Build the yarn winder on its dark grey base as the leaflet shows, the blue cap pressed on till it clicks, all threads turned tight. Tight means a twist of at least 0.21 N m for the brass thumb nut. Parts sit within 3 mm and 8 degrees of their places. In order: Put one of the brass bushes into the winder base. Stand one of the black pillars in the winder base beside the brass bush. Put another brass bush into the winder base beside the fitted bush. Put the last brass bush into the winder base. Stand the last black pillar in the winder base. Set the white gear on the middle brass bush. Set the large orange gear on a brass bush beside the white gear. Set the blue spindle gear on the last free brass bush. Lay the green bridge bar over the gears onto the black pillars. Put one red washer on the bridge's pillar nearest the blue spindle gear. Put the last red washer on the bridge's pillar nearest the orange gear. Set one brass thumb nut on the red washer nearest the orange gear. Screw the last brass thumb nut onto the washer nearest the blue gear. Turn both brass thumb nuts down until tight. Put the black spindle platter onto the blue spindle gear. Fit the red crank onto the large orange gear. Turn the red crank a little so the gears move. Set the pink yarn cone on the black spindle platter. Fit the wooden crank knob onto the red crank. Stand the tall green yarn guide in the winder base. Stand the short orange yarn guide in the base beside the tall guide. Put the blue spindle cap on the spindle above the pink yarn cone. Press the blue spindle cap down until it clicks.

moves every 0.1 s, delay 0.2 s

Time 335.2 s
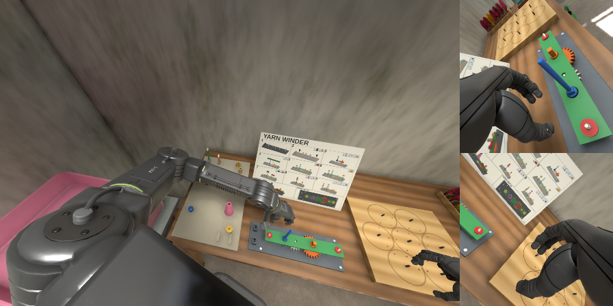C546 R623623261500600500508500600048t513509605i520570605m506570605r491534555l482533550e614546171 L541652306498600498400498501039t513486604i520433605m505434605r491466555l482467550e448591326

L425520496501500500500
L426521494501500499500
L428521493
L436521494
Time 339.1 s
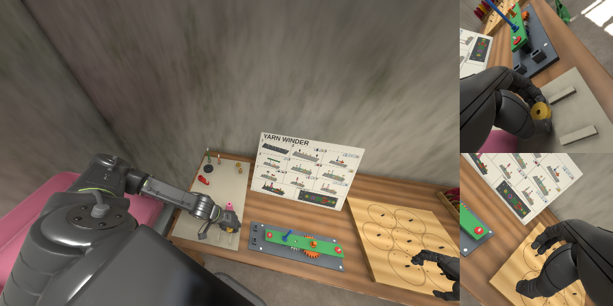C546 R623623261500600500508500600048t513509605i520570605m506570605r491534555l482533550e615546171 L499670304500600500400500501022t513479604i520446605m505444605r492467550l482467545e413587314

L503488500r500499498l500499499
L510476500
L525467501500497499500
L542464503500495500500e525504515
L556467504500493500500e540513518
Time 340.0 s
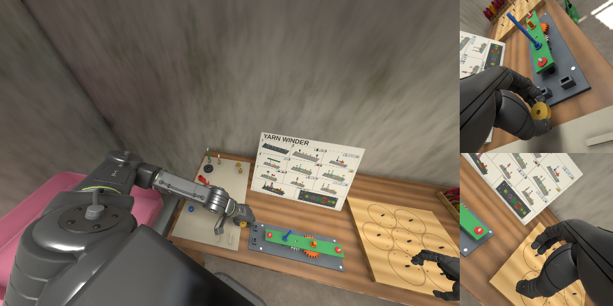C546 R623623261500600500508500600048t513509605i520570605m506570605r491534555l482533550e615546171 L518656306499600500400499494022t513479604i520446605m505444605r492466548l482466543e427591321

L571481496500491499500
L570484493500491500500
L571486490500491499500
L570489485500491499500
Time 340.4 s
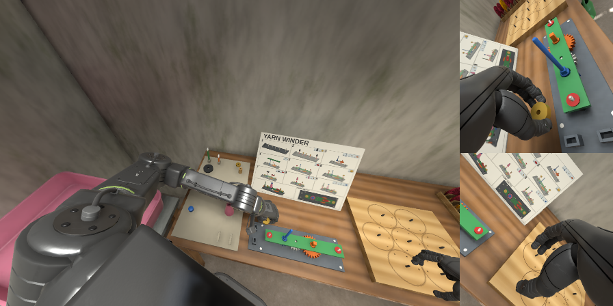C546 R623623261500600500508500600048t513509605i520570605m506570605r491534555l482533550e614546171 L540650305500600500401500484022t513479604i520446605m505444605r492466548l482466543e448597323

L570491481501491499500e574510484
L568494476501491499500e573508479
L567497472501491499500e572505473
L565500468500491499500
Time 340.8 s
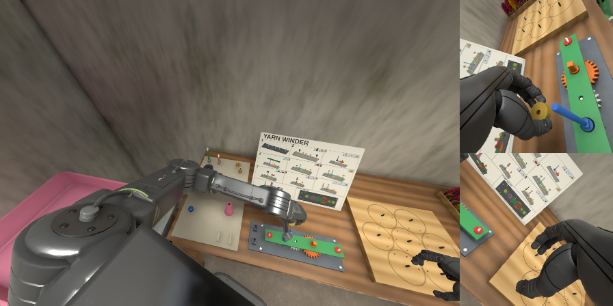C546 R623623261500600500508500600048t513509605i520570605m506570605r491534555l482533550e614546171 L562647301499600500403500475022t513479604i520446605m505444605r492466548l482466543e471600319

L564503466500491499500e569497464
L563507465500491499500e568491461
L559513467501491499500e564490456
L547520474
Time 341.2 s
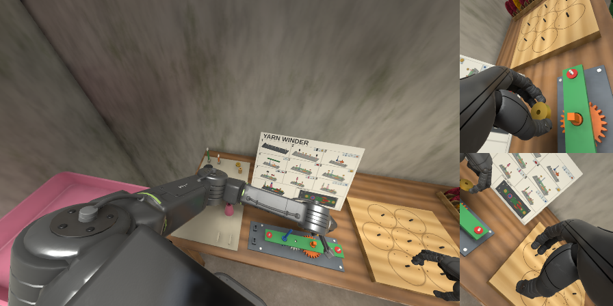C546 R623623261500600500508500600048t513509605i520570605m506570605r491534555l482533550e614546171 L583647292499600500406499465022t513479604i520446605m505444605r492466548l482466543e492600309

L532526481501496499500
L516522490
hold
L500506499
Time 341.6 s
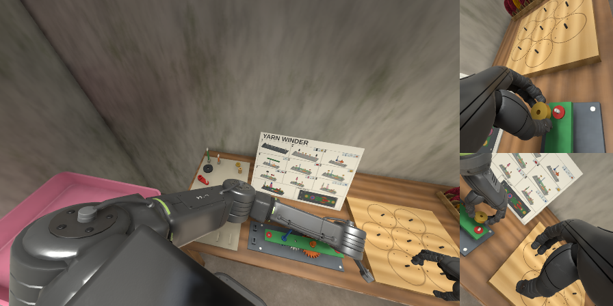C546 R622623261500600500508500600048t513509605i520570605m506570605r491534555l482533550e614546172 L597653284499600500409499459022t513479604i520446605m505444605r492466548l482466543e504599297

hold
hold
hold
hold
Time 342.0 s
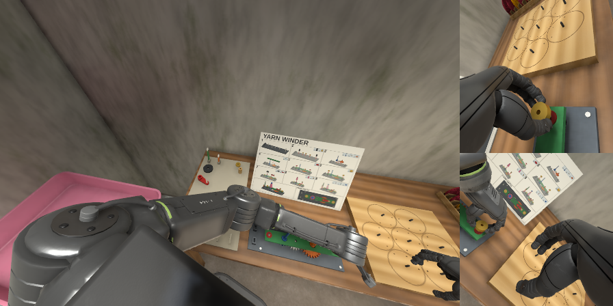C546 R622623261500600500508500600048t513509605i520570605m506570605r491534555l482533550e614546171 L599656283500600500409500459022t513479604i520446605m505444605r492466548l482466543e505600296

L498501500
L498503500
L498505500
L498506500
L498506500
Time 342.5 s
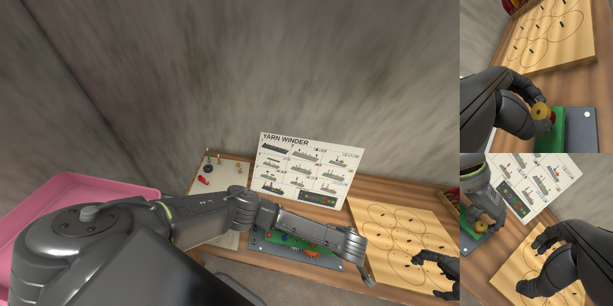C546 R622623261500600500508500600048t513509605i520570605m506570605r491534555l482533550e614546171 L598657283500600501409500459022t513479604i520446605m505444605r492466548l482466543e505600296

L498506500
hold
hold
hold
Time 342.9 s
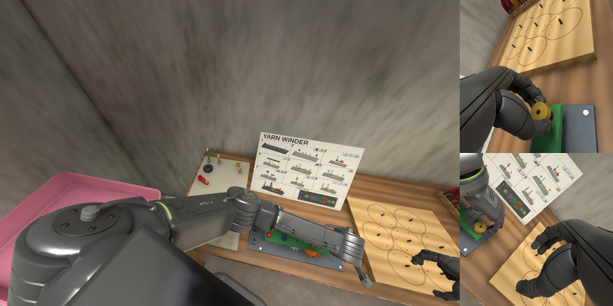C546 R622623261500600500508500600048t513509605i520570605m506570605r491534555l482533550e614546171 L598659284500600501409500459022t513479604i520446605m505444605r492466548l482466543e505600295

L498501499500515500500
L498501499500530500500
L498501500500543501500
L497501500500549500500
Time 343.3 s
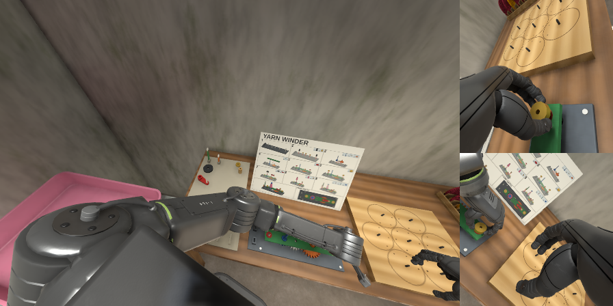C546 R622623261500600500508500600048t513509605i520570605m506570605r491534555l482533550e614546172 L598659283500600501405500469022t513479604i520446605m505444605r492466548l482466543e504600297

L498501500500551500500
L498501501499551500500
L498501501499551499500
L499500501499548499500
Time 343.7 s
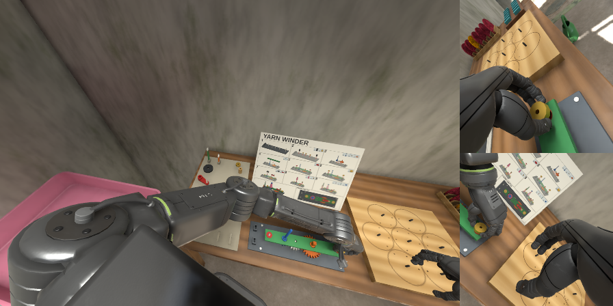C546 R623623261500600500508500600048t513509605i520570605m506570605r491534555l482533550e614546171 L598659283499600501402499521021t513479604i520446605m505444605r492466548l482466543e505595301

L499500500499536498500
hold
hold
hold
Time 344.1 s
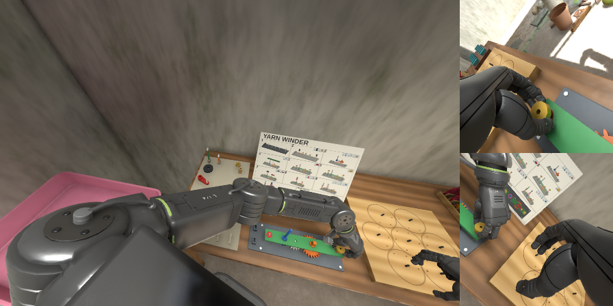C546 R623623261500600500508500600048t513509605i520570605m506570605r491534555l482533550e614546172 L598659284500600501420500559022t515480604i520446605m505445604r492466548l482466543e510593297

hold
hold
L499499499
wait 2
Lt497485496i498507498m501506498r500499499l500499499
Lt498487497i498506498m500505499
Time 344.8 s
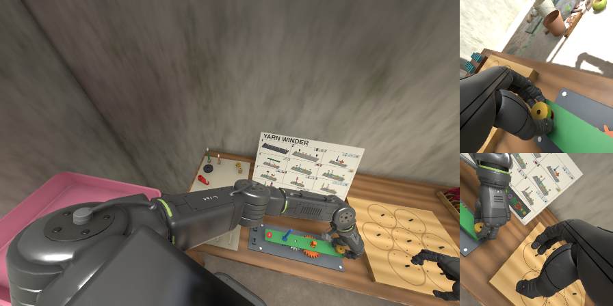C546 R623623261500600500508500600048t513509605i520570605m506570605r491534555l482533550e614546171 L598659283500600500421500561022t515480604i520447605m505445604r492466548l482466543e511593296

Lt499495499i499503499m500502499r500499500l500499500
Lt501500500i501500500m499500500r500501501l500501501
Lt500501500i501499500m500499500
Lt500501500i500498500m500498500
Lt500501500i500497500m500497500
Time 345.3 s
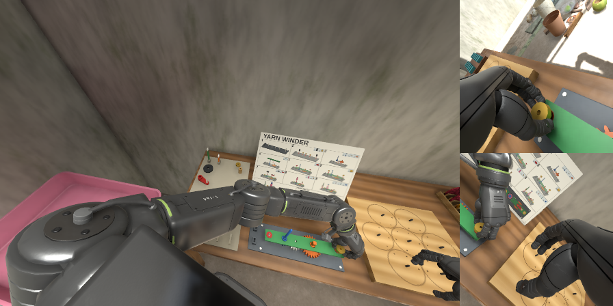C546 R623623261500600500508500600048t513509605i520570605m506570605r491534555l482533550e614546171 L598659283500600500421500561024t515482604i520446605m505444605r492465548l481466543e511593296

Lt500504500i500495500m500495500
L498499500t498505500i500492500m500494500r500500503l500500501
Lt498504500r500501503l501501504
Lt498500500r500500506
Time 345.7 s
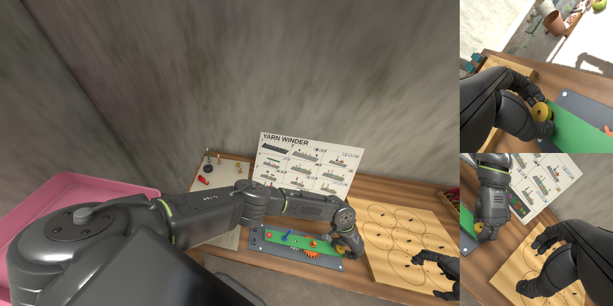C546 R622623261500600500508500600048t513509605i520570605m506570605r491534555l482533550e614546171 L598659283500600500421500562033t515485604i520440605m505439605r492466549l481466544e511593296

L498498500m500498500
L498489500
L497476501t499500500i500498500m500498501l500500501
L485468507500496500500t500501500r500500501l500500501
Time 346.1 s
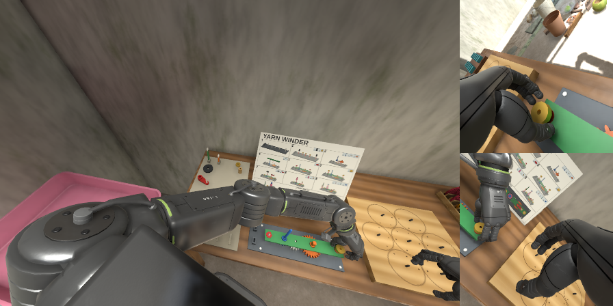C546 R622623261500600500508500600048t513509605i520570605m506570605r491534555l482533550e614546171 L598658284500600500421500561037t513486604i520436605m505436605r492466554l482467547e510593297

L470467515500491500500t500501500i500499500l500500501
L453472523500486500500l500500502
L441476529500482500500e437494556
L435479532499480500500e432494550
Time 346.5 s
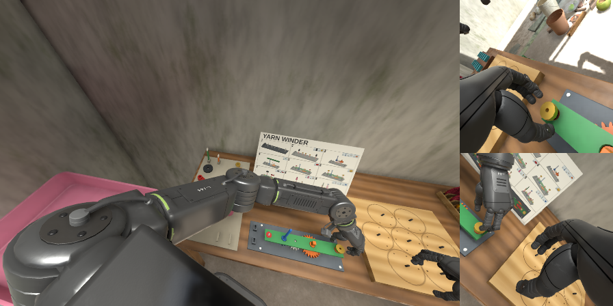C546 R622623261500600500508500600048t513509605i520570605m506570605r491534555l482533550e614546172 L592649287500600501417500556039t513486604i520435605m505435606r492466555l482467549e501591309

L433480533499479500500e430492543
L433481533499479500500
L434481534499479501500
L434482536499479501500
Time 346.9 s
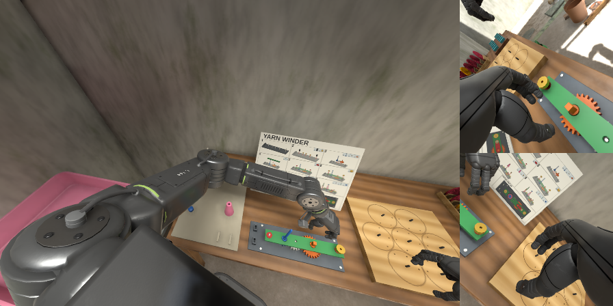C546 R623623261500600500508500600048t513509605i520570605m506570605r491534555l482533550e614546171 L573643297501600501407500537039t513486604i520435605m505435606r492466555l482467550e479589324

L435483538499479501500
L437484542500478501500
L440485545500477501500
L444487550500477500500
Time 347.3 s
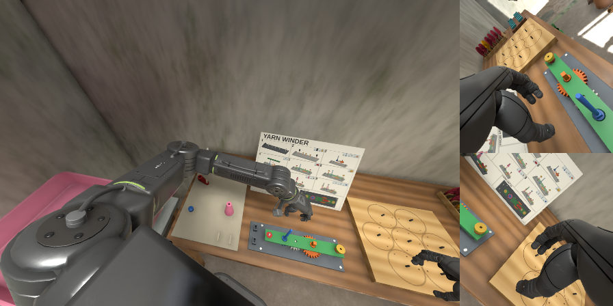C546 R623623261500600500508500600048t513509605i520570605m506570605r491534555l482533550e614546171 L553637309500600500401500515039t513487604i520435605m505435606r492466555l482467550e457587329

L447489554500477500500e444483499
L451491558500477500500
L455492561500477501500
L460493564500478501500
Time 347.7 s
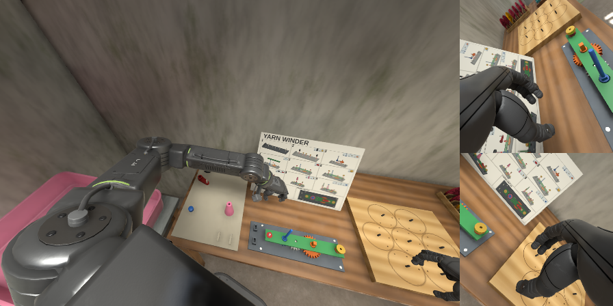C546 R623623261500600500508500600048t513509605i520570605m506570605r491534555l482533550e614546171 L537634325500600500401500490039t513487604i520435605m505435606r492466555l482467550e439582329

L464495566500478500500
L469497569500478500500
L473498570500478500500
L476499572501478500500
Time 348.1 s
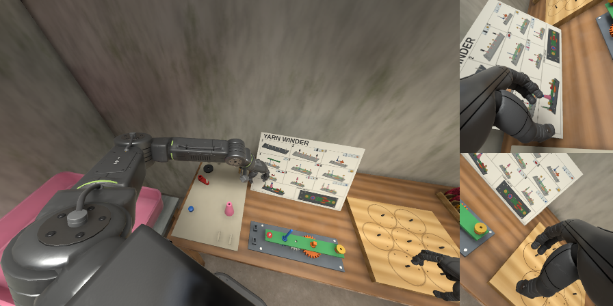C546 R623623261500600500508500600048t513509605i520570605m506570605r491534555l482533550e615546171 L525632345500600500406500466039t513487604i520435605m505435606r492466555l482467550e430578328

L478500572501479500500
L478501572501479500500e509495505
L479501572501479500500
L480504570501479500500
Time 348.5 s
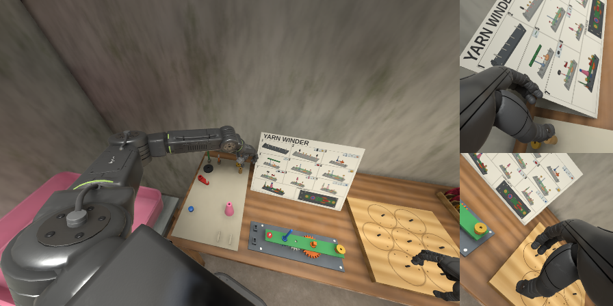C546 R623623261500600500508500600048t513509605i520570605m506570605r491534555l482533550e615546171 L518632368500600499416500446039t513487604i520435605m505435606r492466555l482467550e430577328

L481509566501480500500
L486527549501485500500
L491547530
L496564513
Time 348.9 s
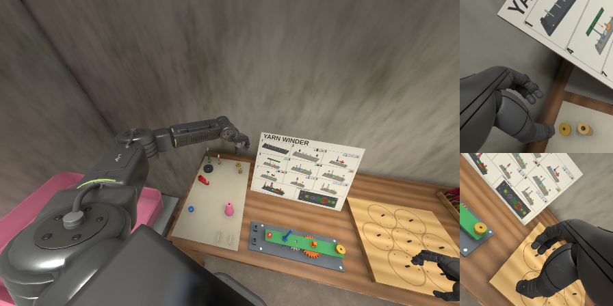C546 R623623261500600500508500600048t513509605i520570605m506570605r491534555l482533550e615546171 L513635388500600499429500429039t513487604i520435605m505435606r492466555l482467550e435577330

L498571503
L499568499
L500559498
L500542497
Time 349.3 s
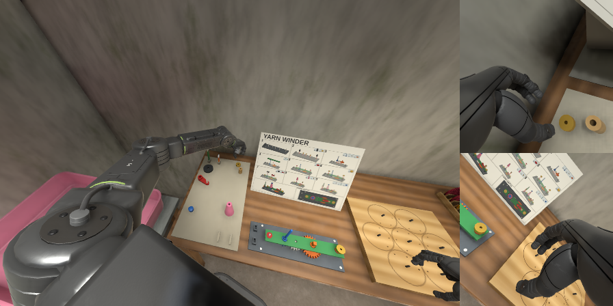C546 R623623261500600500508500600048t513509605i520570605m506570605r491534555l482533550e614546171 L511655392500600500432500427039t513487604i520435605m505435606r492466555l482467550e443586328

hold
L500510498
hold
L500500499
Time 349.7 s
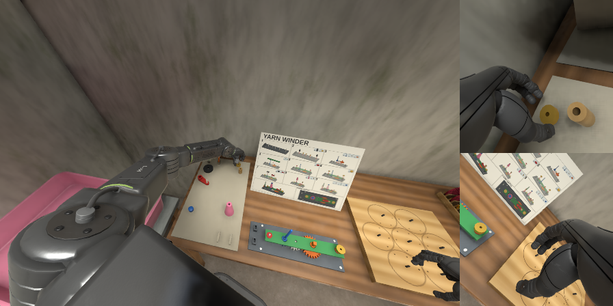C546 R623623261500600500508500600048t513509605i520570605m506570605r491534555l482533550e614546171 L511665392500600500432500427039t513487604i520435605m505435606r492466555l482467550e447591326

hold
hold
L500500499500497500500
L500502499499494500500e504498502
L500507499499492500500
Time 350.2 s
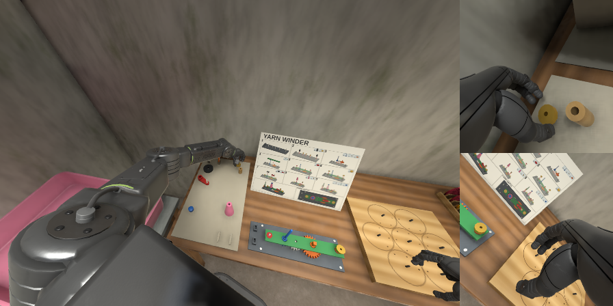C546 R623623261500600500508500600048t513509605i520570605m506570605r491534555l482533550e614546171 L512666392500600500432500427039t513487604i520435605m505435606r492466555l482467550e448591326

L500513499500493500500
L500513499
hold
L500503499500499500500
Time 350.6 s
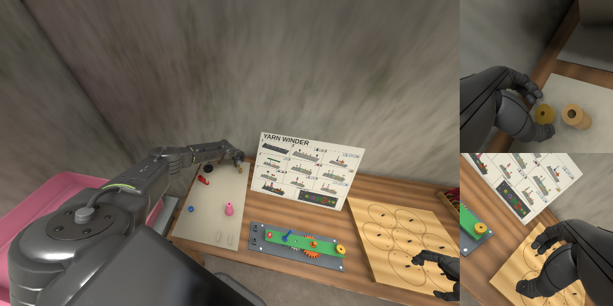C546 R623623261500600500508500600048t513509605i520570605m506570605r491534555l482533550e614546171 L512669392500600500438500422039t513487604i520435605m505435606r492466555l482467550e450592326

Lt500498500i500502500m500502500
Lt500495500i500505500m500506500
hold
Lt500495500i500505500m500506500
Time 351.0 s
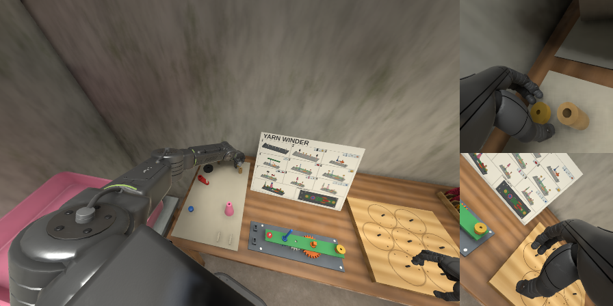C546 R623623261500600500508500600048t513509605i520570605m506570605r491534555l482533550e614546171 L512670392500600500438500421036t513485604i520437605m505437606r492466555l482467550e451592326

Lt500496500i500505500m500506500
Lt500496500i500505500m500506500
Lt500501500i500505500m500501499
Li500505500
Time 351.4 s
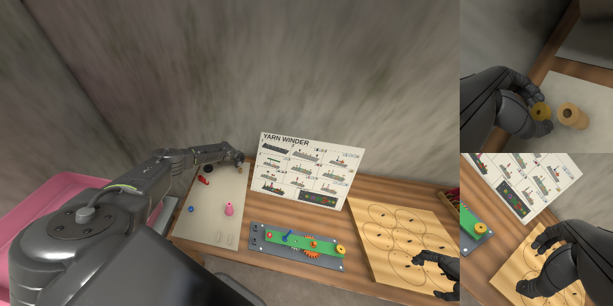C546 R623623261500600500508500600048t513509605i520570605m506570605r491534555l482533550e614546171 L512670392500600500438500421025t513481605i520443605m505443606r492466555l482467550e451592326

Li500505500
Lt500496500i499501500m500502500
Lt501490498i499502499m500504499r500500499l500500499
Lr500500497l501500498
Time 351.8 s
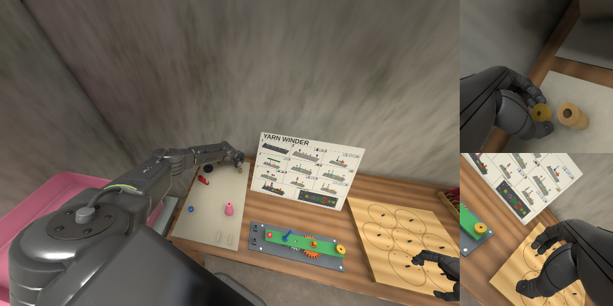C546 R623623261500600500508500600048t513509605i520570605m506570605r491534555l482533550e614546171 L512669392500600500438500421025t513483605i520447606m505443605r492466555l482467550e451592326

Lt500490498i499503499m500504499
Lt500490498i499505498m500505498l501500498
Lt500490498m500506498r500500498l500500498
Lr500500498l500500498
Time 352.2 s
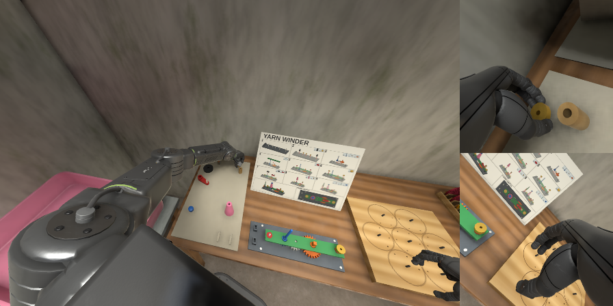C546 R623623261500600500508500600048t513509605i520570605m506570605r491534555l482533550e614546171 L512670392500600500438500421023t513480604i520446605m505444605r492466553l483467548e451592326

Lt500489498r500500498l500500498
Lr500500498
Lt500488497r500500498l500499498
Lm500506498r500500498
L499489499i500505499r500499498l500499498
L499475498t500488497m500507498
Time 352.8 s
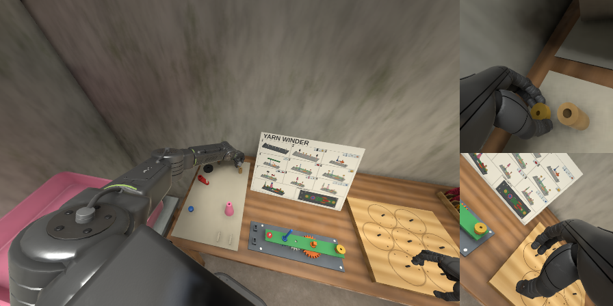C546 R623623261500600500508500600048t513509605i520570605m506570605r491534555l482533550e614546171 L512670392500600500438500421022t513480605i520447605m505444605r492466549l482466545e451592326

L498463487t500487497l500499499
L498459471500501500500r499499499
L497465453t500486496i499506498m500508497
L497474438500502500500r499499499
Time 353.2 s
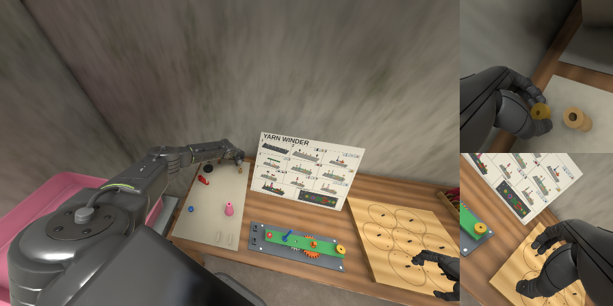C546 R623623261500600500508500600048t513509605i520570605m506570605r491534555l482533550e614546171 L512663390500600500438500421022t513480604i520447605m505444605r492466548l482465543e443589327

L498482429r500499500
L500486425500502500500
L503489424499502500500e475501489
L506490424499502500500
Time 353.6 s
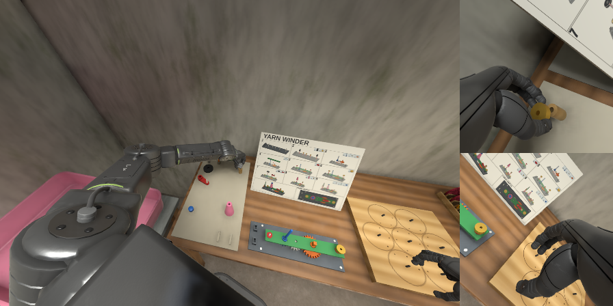C546 R623623261500600500508500600048t513509605i520570605m506570605r491534555l482533550e615546171 L512654372500600500437500422022t512479604i520447605m505444605r491464547l482465543e430587324

L509491424499502500500
L512491424499502500500
L516492425499502500500
L521493426499502500500
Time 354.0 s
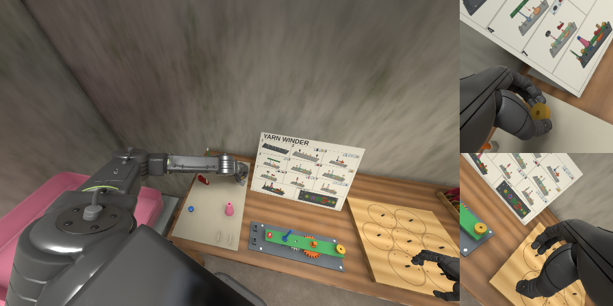C546 R623623261500600500508500600048t513509605i520570605m506570605r491534555l482533550e615546171 L514652349500600500436500424022t512479604i520447605m505444605r492464547l482465543e426589321

L526494428499502500500e524523496
L530495430499502500500
L530496438500502500500t502486497
L528497447e537523495
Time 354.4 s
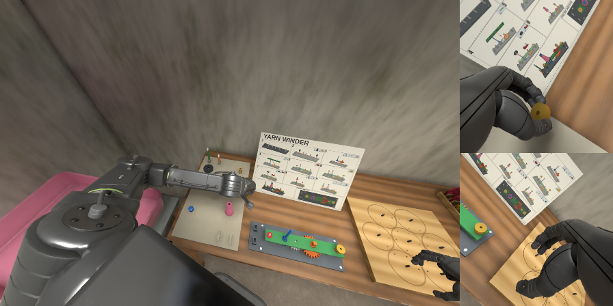C546 R623623261500600500508500600048t513509605i520570605m506570605r491534555l482533550e615546171 L521649327500600500434500425022t512479604i520447605m505444605r492464547l482465543e431596319

L528496453500502499500e545501511
L530498452499502499500e568463536
L531500449e597431546
L525508456500501501500e600429536
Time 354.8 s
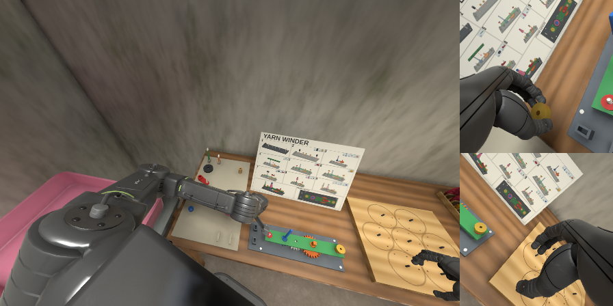C546 R623623261500600500508500600048t513509605i520570605m506570605r491534555l482533550e615546171 L530648310500600500433500426022t513479604i520447605m505444605r492464547l482465543e445599321

L514521472e574454516
L505526487m499509496e541482502
L500520495
hold
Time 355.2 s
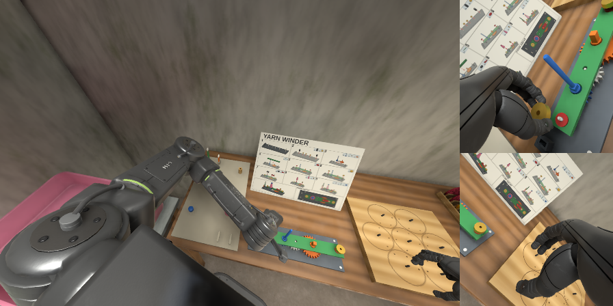C546 R623623261500600500508500600048t513509605i520570605m506570605r491534555l482533550e614546171 L538652297500600500432500427022t514479604i520447605m505444605r492464547l482465543e470583329

hold
hold
hold
Lt499486496i499505499m500508497
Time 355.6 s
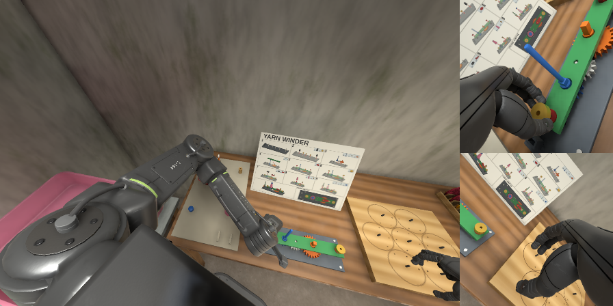C546 R623623261500600500508500600048t513509605i520570605m506570605r491534555l482533550e615546171 L538656296500600500432499427021t514480605i520447605m504444605r492464547l482465543e472583329

L499500499
L500502500
L500504500
L500505500
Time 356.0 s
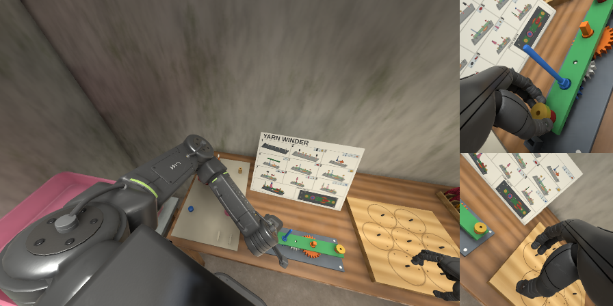C546 R623623261500600500508500600048t513509605i520570605m506570605r491534555l482533550e614546171 L538656296499600500432499427021t513480604i520447605m504444605r492464547l482465543e472583329

L499506500
L499506500
L499505500
L499503500
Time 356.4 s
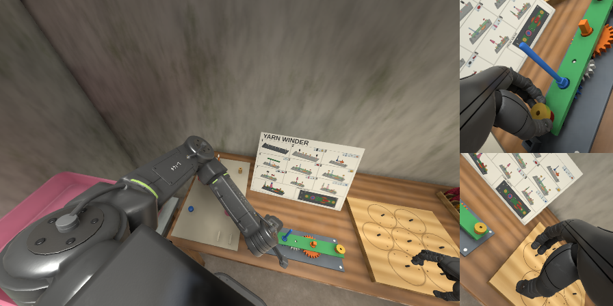C546 R623623261500600500508500600048t513509605i520570605m506570605r491534555l482533550e614546171 L539658296499600500432499427021t513480604i520447605m504444605r492464547l482465543e472585328

hold
hold
L499501499500516500500
L499501499500533500500e491478511
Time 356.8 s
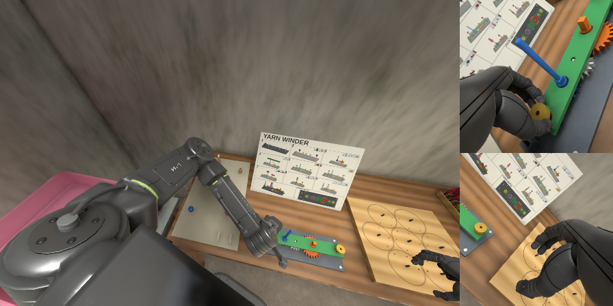C546 R623623261500600500508500600048t513509605i520570605m506570605r491534555l482533550e614546171 L539659296500600500432499427021t513479604i520447605m504444605r492464547l482465543e472585328

L498500499500547500500
L498500499500552500500
L498500499500554500500e489466513
L498500500500555500500
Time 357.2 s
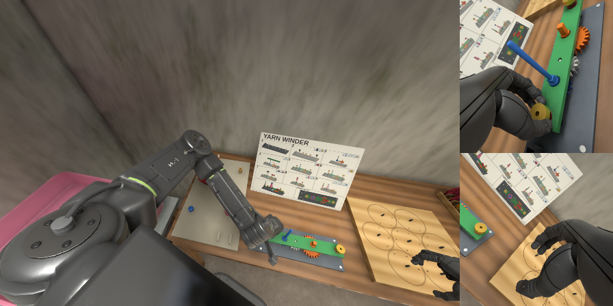C546 R623623261500600500508500600048t513509605i520570605m506570605r491534555l482533550e615546171 L539659296499600500409499458021t513480604i520448605m504445604r492464547l482465543e469578332

L498500500499555499500
L498500500499555499500
L499500501499555499500t498485496m501506498
L499500501500555500500
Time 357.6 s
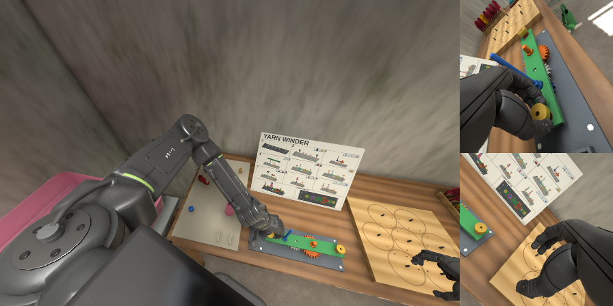C546 R623623261500600500508500600048t513509605i520570605m506570605r491534555l482533550e615546171 L539659296499600500401499515021t514481604i520448605m504446604r492464547l482465543e471566334

Re500501499 L500499501500554500500e548466487
L499500501500552500500
L499500502500539501500
hold
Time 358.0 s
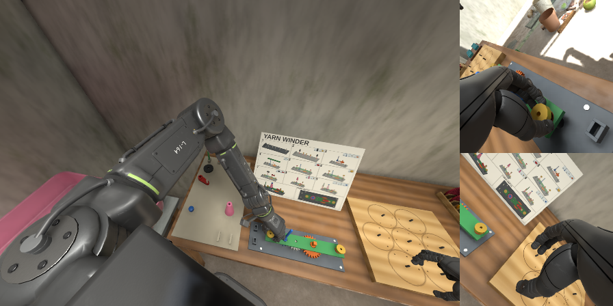C546 R623623261500600500508500600048t513509605i520570605m506570605r491534555l482533550e615546171 L539659296501600500425501566022t515482604i520449605m505447604r492464547l482465543e484555331

Lt495484496i499503499m500504499
L500500501
hold
hold
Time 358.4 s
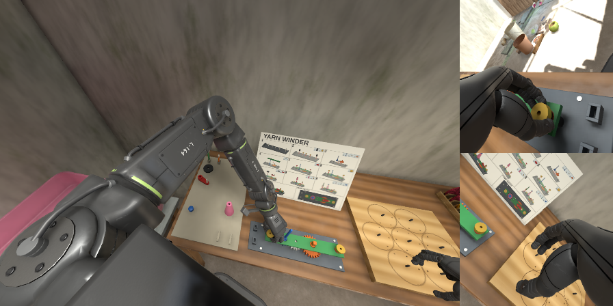C546 R623623261500600500508500600048t513509605i520570605m506570605r491534555l482533550e615546171 L538659296499600500440500580022t515481604i520448605m505446605r492464547l482465543e488554330

R493506506500495500500t500502500i500497500m499497500
R485513513500490500500t500505500i500495500m499495500
R476522522500484500500m500495500
R470529528500479500500t500501500i501500500m500499500
